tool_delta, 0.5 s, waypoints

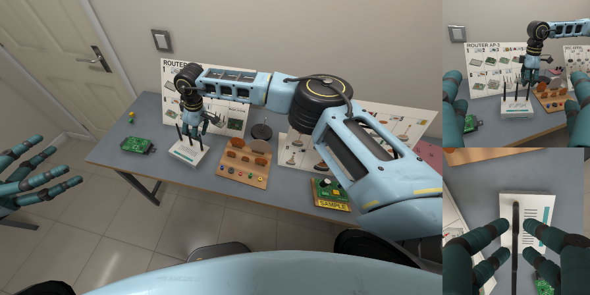R -91 462 395, -5 100 2, -47 0 -88, 14, tips 19 -15 132, 19 15 131, -19 15 131, -19 -15 131. L -339 279 168, 60 7 80, 80 -7 -59, 112, tips 19 66 131, 19 -66 131, -19 -66 131, -19 66 131. Base. Camera 1460, 0 81 58, 100 0 0

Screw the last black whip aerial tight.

R530499514500515500505t500497499i500503500m500503500r500497500 L500500500 B500500500
